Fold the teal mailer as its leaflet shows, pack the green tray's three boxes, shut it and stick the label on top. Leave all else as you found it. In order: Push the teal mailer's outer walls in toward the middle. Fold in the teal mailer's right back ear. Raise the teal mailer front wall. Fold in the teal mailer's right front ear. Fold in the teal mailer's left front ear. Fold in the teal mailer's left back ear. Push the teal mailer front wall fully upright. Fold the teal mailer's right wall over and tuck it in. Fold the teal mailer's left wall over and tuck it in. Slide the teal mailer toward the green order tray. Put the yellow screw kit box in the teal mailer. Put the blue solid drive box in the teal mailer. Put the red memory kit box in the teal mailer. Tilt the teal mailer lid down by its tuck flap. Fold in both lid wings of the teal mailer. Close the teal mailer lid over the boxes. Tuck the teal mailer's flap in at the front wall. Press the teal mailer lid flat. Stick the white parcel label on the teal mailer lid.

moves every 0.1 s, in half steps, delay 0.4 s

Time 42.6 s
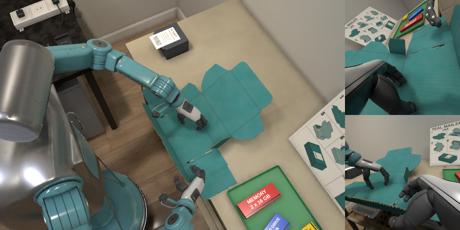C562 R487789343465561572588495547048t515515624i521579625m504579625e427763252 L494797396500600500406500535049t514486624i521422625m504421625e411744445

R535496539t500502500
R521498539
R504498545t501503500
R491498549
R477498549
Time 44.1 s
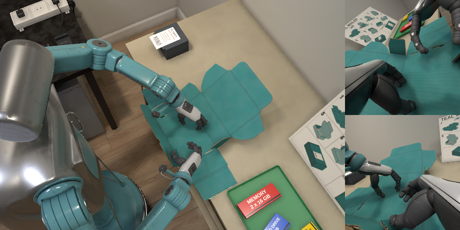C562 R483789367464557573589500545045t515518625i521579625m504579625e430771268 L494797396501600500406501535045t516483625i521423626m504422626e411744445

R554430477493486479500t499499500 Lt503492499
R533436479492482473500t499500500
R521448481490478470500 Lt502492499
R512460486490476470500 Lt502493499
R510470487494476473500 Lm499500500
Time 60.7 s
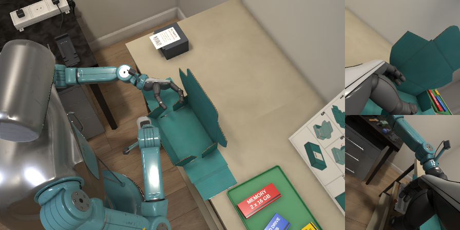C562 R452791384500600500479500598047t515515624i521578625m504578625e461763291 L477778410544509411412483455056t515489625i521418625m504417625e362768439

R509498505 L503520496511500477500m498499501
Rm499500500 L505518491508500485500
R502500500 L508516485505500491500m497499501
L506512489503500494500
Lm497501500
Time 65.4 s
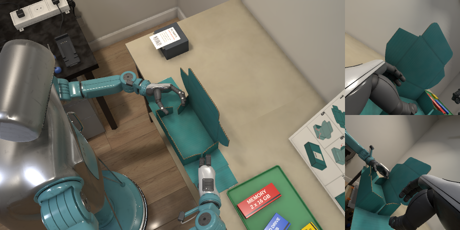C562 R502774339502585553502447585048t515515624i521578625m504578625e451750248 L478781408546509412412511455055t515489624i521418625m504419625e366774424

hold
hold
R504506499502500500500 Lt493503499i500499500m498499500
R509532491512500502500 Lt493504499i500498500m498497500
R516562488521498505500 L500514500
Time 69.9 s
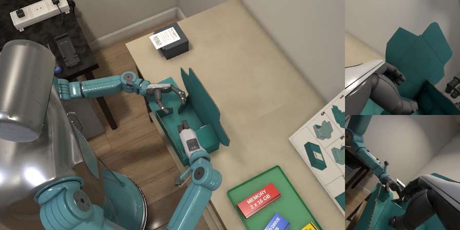C562 R488769369487586549478450583047t515516624i521578625m504578625e464756270 L478782408546508412411511455054t518486624i521417626m506417625e366774424

R570496409512504502500t500499500 Lt495507499
R563514410512504502500t500498500 L500508500t494506499m498497500
R557534413512502504500 Lm497498500
R543546427510500503500 Lt493504499
R530550448508500501500 Lt496498500i500501500m498501500
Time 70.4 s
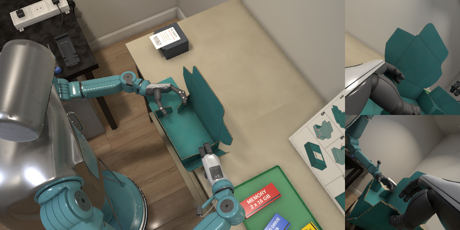C562 R506767347487580558482440578045t515517624i521578625m504578625e463752261 L478781408546508412411511455071t519496625i521409626m506409625e366774424

R513554478 Lt497492500i500504500m499503500
R499554504 Lt498487500i499507500m499505500
R488540525 Lt498488500i499508500m499505500
R483520534 Lt497495500i500503500
R477498549500500500500 Lt497502500i500499500m498501500
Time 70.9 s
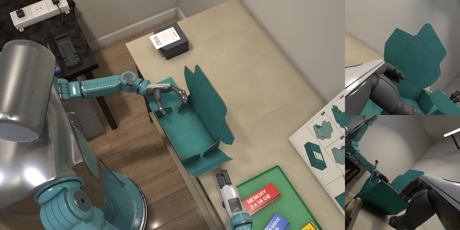C562 R517776329486574566485433572047t515516624i521578625m504578625e464751262 L478781408546509412411511455073t518497625i521409626m505408625e366774424

R471484561e486510498 Lt497505500i500496500m498499500
R469472562 Lt498506500i500496500
R469468558 Lt498506500i500497500
R471472561500498500500m500500501 Li500498500m498499500
R471480562 Lt497504499i500498500
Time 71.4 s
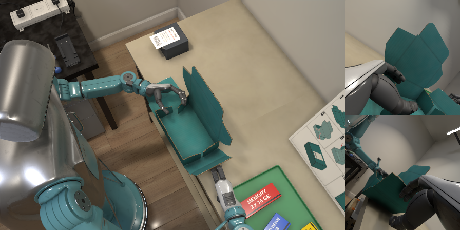C562 R513782337486574566485433572047t515516624i521578625m504578625e462755266 L478782408546509412411511455058t518487625i521415626m506412625e366774424

R473492563502496500500 Lt497504499
R473502559500494500500 Lm498499500
R476514551496494499500i500502501
R480524544492496499500
R485524532480496495500
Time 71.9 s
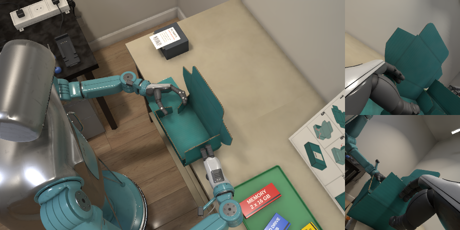C562 R505776354485574565484433573047t515516624i521577625m504578626e460757267 L478782408546508412411511455066t518492625i521411626m506411625e366774424

R493520521471496492500 Li500499500
R496518514465496489500
R499516510465496489500
R499510506477496493500
Ri500499500
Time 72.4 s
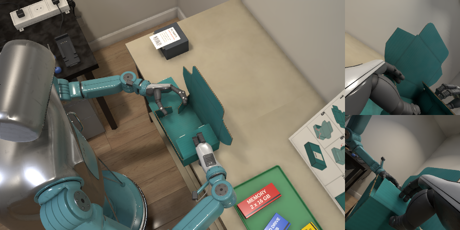C562 R499780364484581557479441578047t515516624i521578626m504578626e462759273 L478781408546508412411511455068t519493625i521411626m506410625e366774424

hold
hold
R509512509486496498500t500505500i500494500m500494500
R514522516475494492500
R512524514469492490500t500505500i500493500m500499500
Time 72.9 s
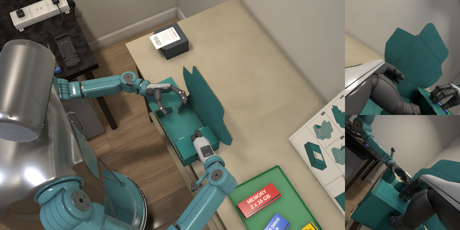C562 R499783365488591539473459587048t515516624i521579626m504578626e467755275 L478781408546508412411511455068t519494625i521410626m506410625e366774424

R505522505469490490500t500499500i500493500
R500522502469490490500i500496500
R498522500469492488500t500506499i500494498m500496499
R498522498469492488500m500495499
R498520500469490488500m500495499
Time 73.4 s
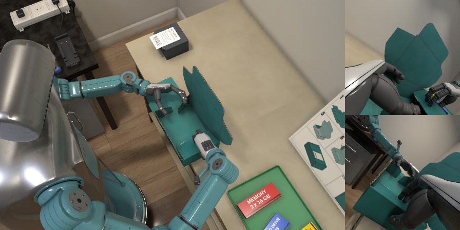C562 R501786367492597523467476591040t515519625i521572626m504575626e471752280 L478781408546508412411511455068t519494625i521410626m505410625e366774424

R498520502469492488500t500504500i500497500m500497500
R498518502471494488500t500503500m500498500
R500514502483494492500t500503500i500497500m500498500
R500510500494494497500t500504500i500496500m500497500
R500508500t500505499i500496500m500497500
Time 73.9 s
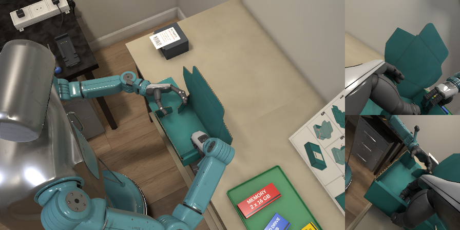C562 R501792366502600495458505591031t515524624i521567624m504572625e476748287 L478781408546508412411511455068t519494625i521410626m505410625e366774424

R500506500500498500500t501507499i500495500m500497500
Rt501508498i500494499m500497500
Rt501509498i500493498
R500506498502500500500t501511497m500498499
R501504496513500508500i500492498m500498499e498502484
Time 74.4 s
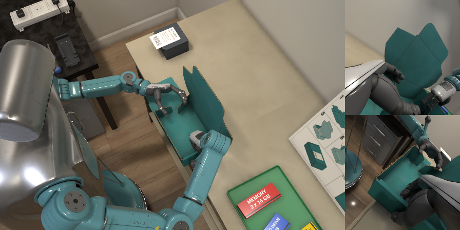C562 R501794366508599485455517588026t515525624i521565625m504568625e478746291 L478781408546508412411511455068t519494625i521410626m505410625e366774424

R503500494526500514500t501512497
R503498492532500517500t501514497i499490498m500497500
R503496492534500517500t501514497i499489497
R505494493536500519500t501514496i499487496m500496499
R505494493536500519500t502515496i500487496m500495499
R505496491536500517500t502516495i500486495m500495498
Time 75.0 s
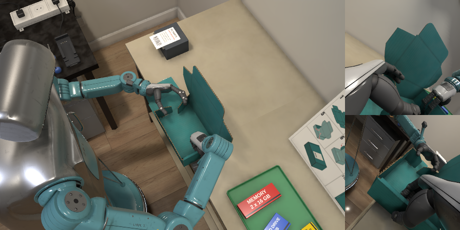C562 R501794366503600494454506589023t515527623i521564625m504566624e477747288 L478781408546508412411511455068t519494625i521410626m505410625e366774424

R507496491532500515500t502517495i499485495
R505498493523500511500t502517495i499484495m500494498
R505498497511500506500t501517495i499483494
R502498498t502517495i499481493m501492497
hold
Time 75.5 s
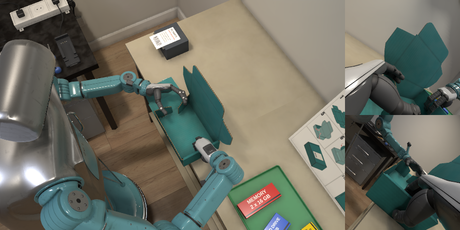C562 R501792364487596525456472585018t515530623i522563625m504564625e473751283 L478781408546508412411511455069t519494625i521410626m505410625e366774424

Rt502519494i498480492
hold
Rt502522493i499479492m500492497
R500500502494500497500
R499502506483500492500t503523491i499479491m500492497
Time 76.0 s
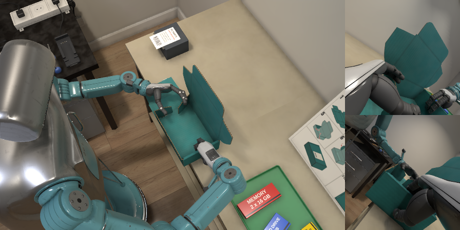C562 R502792364482592535458461582016t515532623i522563626m505563625e471753283 L478781408546508412411511455069t519494625i521410626m505410625e366774424

R497502508477500489500t503524490
R495502507477500489500t502527489i496480491m500493498
R495504507477498489500t502529488m500494498
R497504510475498488500t503530487i496481492
R495506509472500486500t505532485i500480491m500495498
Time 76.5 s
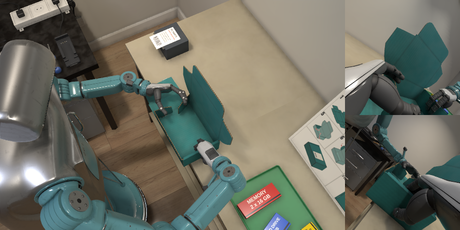C562 R502792364485594529457467584010t516533623i523558625m505559624e472752282 L478781408546508412411511455069t519494625i521410626m505410625e366774424

R495506509470500486500t505531486i499480491m500495499
R493508507466498483500t503532484i495480490m500495498
R495510507468498483500
R499508504489500494500t505535483i499479489m500495498
R500504498513500508500t505536481i498478488
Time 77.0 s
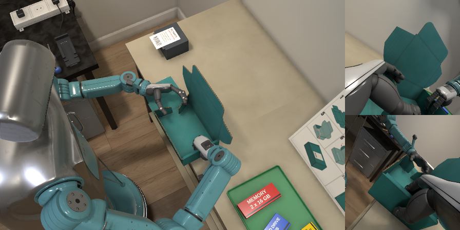C562 R502793365497600507455492589003t516535623i524553624m505554622e475748285 L478781408546508412411511455070t519495624i521410626m505410625e366774424

R503502494528500516500
R503502492534500519500t505537480m500495498
R505500493536500517500
R505498493534500517500
R505498493534500517500t505535481i499476486m501493496
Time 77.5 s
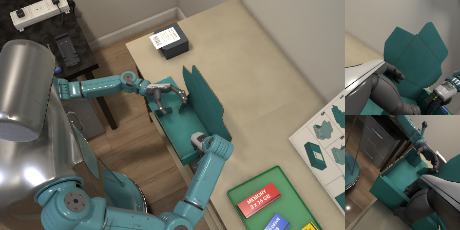C562 R501793365504600493454508589003t515535624i521552624m504554623e477746288 L478781408546508412411511455070t519495625i521410626m505409625e366774424

R505498493534500517500
R503498494525500512500t505533483i499474486m501491495
R503498496513500506500
hold
hold
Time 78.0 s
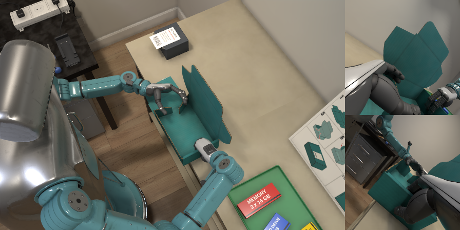C562 R502792364488596524456473586003t515537623i521555625m504556624e473751283 L478781408546509412411511455070t518495625i521410626m505410625e366774424

R500498502489498494500
R497502504475498488500e516480498
R497504506470500486500t505532484i499472485
R497510506466500483500
R497512506466500483500
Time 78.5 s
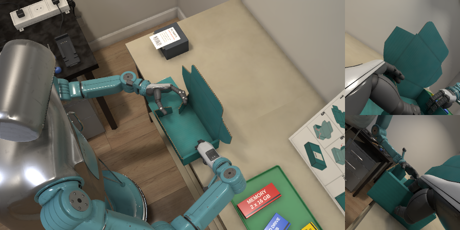C562 R502792364483593533458463583003t515538622i520556625m504557625e471753282 L478781408546508412411511455069t519495625i521410626m505410625e366774424

R497516506468500483500
R500516502477500489500
Rt505534482i498475486m500493497
hold
hold
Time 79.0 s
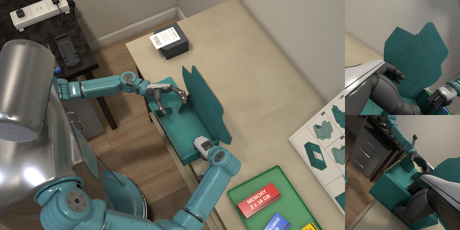C562 R502793364497600507454492589003t515537623i521554625m505556624e476747284 L478781408546508412411511455069t518494625i521410626m505410625e366774424

R501510496502500502500t502519493i499487494m500497499
R501504494505500505500t499500500i499500500m501500500
R501500496t500499500i499501500m500501500
R501492496t500499500i499501500m500502500
R500466498500502500500t500499500i500501500
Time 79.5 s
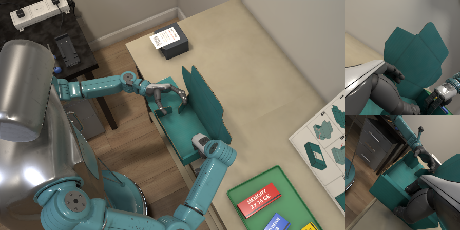C562 R502793365502600498454503589003t516536623i522553624m504555623e477746286 L478782408546508412411511455069t519494625i521410626m505410625e366774424

R502440498500506500500t500498499i500502499m500502499
R503436496500506500500t500491500i500510499m500509500
R505446491500504500500t500487501i500518500m500517501
R509458477t500484501i500522500m500521501
R513466465i500514500m500513501
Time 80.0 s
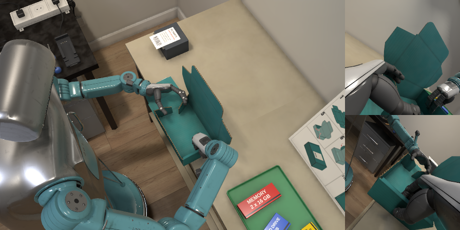C562 R502788364500600500455500590008t515534624i521557625m504558624e477746285 L478782408546508412411511455069t518494625i521410626m505410625e366774424

R510478471i500505500
R507490483
R503500492
R503506496t500499500
R502516498
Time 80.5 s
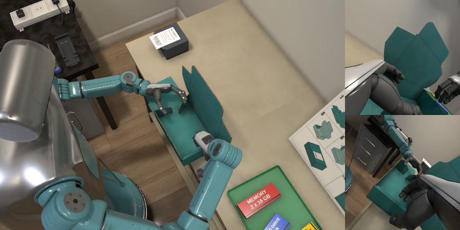C562 R504776358500600500458500591046t515517624i521579625m504578625e480741280 L478782408546508412411511455069t518494625i521410626m505410625e366774424

R502526500
R500528500
R500526500
R500526500
R502532498
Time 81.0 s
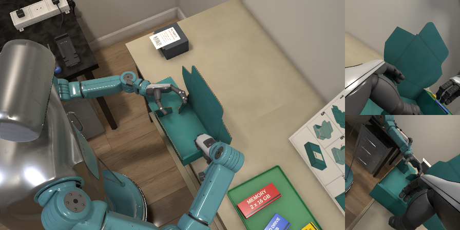C562 R504777357500600500458500591047t515515624i521578625m504578625e479741278 L478782408546508412411511455069t518494625i521410626m505410625e366774424

R503532496i500501501m499502502
Ri500502501
Ri500503502m499503504
Rm499504504
Ri500504501
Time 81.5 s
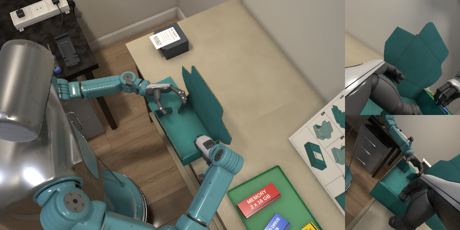C562 R504780358500600503457497590046t515515624i521576624m505576623e478742279 L478781408546508412411511455069t518494625i521410626m505410625e366774424

Rm499505504
R501526494i500504500 L502504500
R503508496i500505500m499506504 L500486502
R502486498m499506504 L500466502502502500500
R500476502i500501500m499506504 L495458507506506499500t499502500e490486539
R496474512496502499500i500498500m500501501 L486466510515510496500t499502500i500499500m500499500e491482545
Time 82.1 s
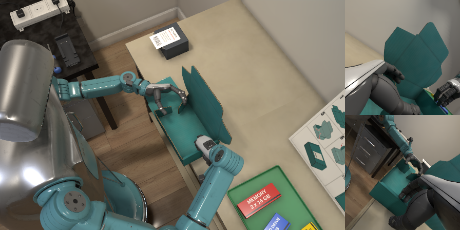C562 R504780358500600504457496590046t515515624i521577626m504577624e478743278 L478781408546508412411511455069t518494625i521410626m505410625e366774424

R490484531498508500500m501497498 L477478517523514495500e492482543
R484492552500514500500i500498500m501496497 L473484520527518494500t500501500e494480544
R477498577500520500500 L471486522529522494500
R473502591500524500500m500499499 L469486520531522492500
R474510585500522500500 L469488520531522492500
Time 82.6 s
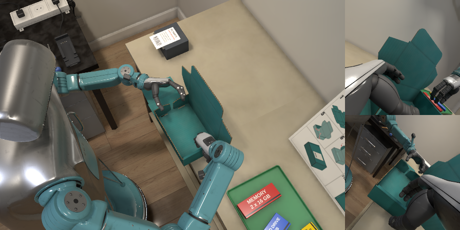C562 R504775359500600500459500591050t515515624i521580626m503582628e480741279 L476774409542515410409515461072t515497624i521410626m504410625e363772431

R478524566500516500500 L471490520529520492500
R486554542500510500500 L471490520530520490500
R490578527 L469494518530520488500
R494584515 L467500518530520488500
R495574507 L467504518528518486500
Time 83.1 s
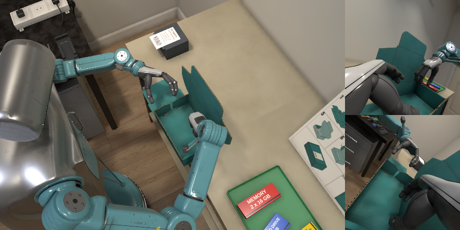C562 R498776379500600500476500597048t515515624i521579626m504578625e480743291 L467772414526538411405529485073t515497624i521409626m504409625e362766443

R498560502 L467508518529518482500
R500546500 L467514516527518480500
R500526500 L467518516525516477500
L469524518523514477500
L471526516524514475500
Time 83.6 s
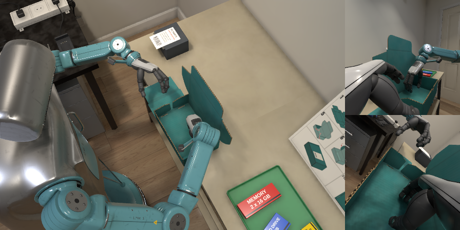C562 R495795384499600500479500598048t515515624i521579626m504578625e475750297 L458772420518559421409541510073t515497624i521409626m504409625e359761449

Rt499502500 L471528516524514475500
R501522496500502500500 L472532514524514475500
Rt499503500i499502500 L474536512524512475500
Ri499503500 L480542511524508473500
L484548512524506471500
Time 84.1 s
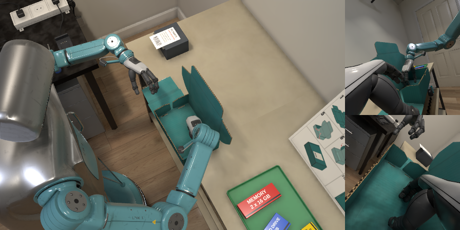C562 R496797385500600501479499598048t516514624i521577625m504578625e474751298 L450778424522572434423554533073t515497624i521409626m504409625e354760449

Rt499504501m500501500 L493558509522504473500
L501566508520502477500
Ri500503501 L513558510512500486500
L523540511
Rt499504500i500502500 L536520517
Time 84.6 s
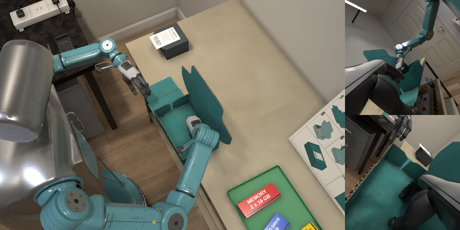C562 R496797385500600501479499598048t515514624i521577625m504578625e474751297 L444789428536578449441562552073t515497624i521409626m504409625e349762445

L542504520
Ri500503500 L530480514
Rt499504500 L513458506
R499522496 L506438499
Rm500499500 L509426495e488482525
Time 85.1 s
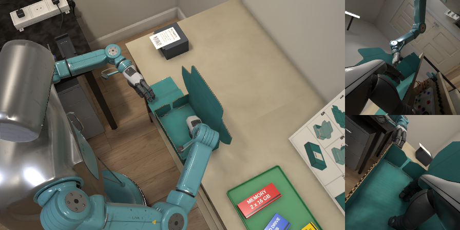C562 R496797385500600500480500598049t516515625i521578625m504579625e474751297 L449799431543578454447563557073t515497624i521409626m504409625e354766441

Rt498505499i500502500 L512424488
L515428478500502500500
L521434467502502502500
Rt498505500 L526438457505504505500
L532448448505504507500
